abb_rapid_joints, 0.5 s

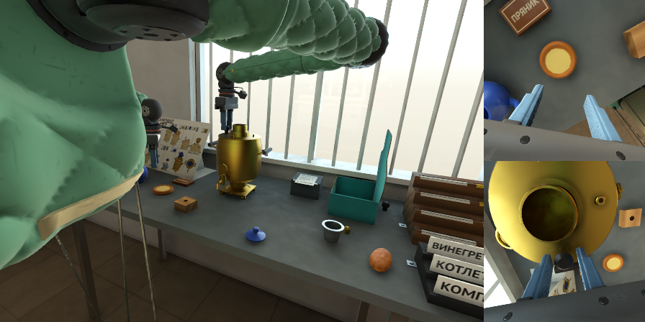R joints 91 26 -97 102 -91 83 -13, 741 31 285, 0 0 -100, -100 2 0, 35. L joints 94 58 -122 129 73 -67 24, 553 256 141, 0 -1 -100, -77 -64 1, 59. Torso joints 788. Base. Camera -143 -465 437, 87 41 -28, 44 -90 3
T_ROB_R: MoveAbsJ [90.7,25.6,-97.1,101.7,-91.3,83.1,-12.8], vmax, fine, tool0;
T_ROB_R: g_MoveTo 35.2;
T_ROB_L: MoveAbsJ [93.9,58.0,-121.6,129.2,72.5,-66.6,24.3], vmax, fine, tool0;
T_ROB_L: g_MoveTo 59.5;
Set_torso [788.4];
Set_base [0.0,0.0,0.0];

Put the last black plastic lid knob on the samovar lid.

T_ROB_R: MoveAbsJ [94.3,29.2,-95.1,103.4,-87.6,86.0,-15.0], vmax, fine, tool0;
T_ROB_L: MoveAbsJ [94.0,57.9,-121.5,129.3,72.6,-66.7,24.4], vmax, fine, tool0;
Set_torso [787.3];
Set_base [0.1,0.0,0.0];
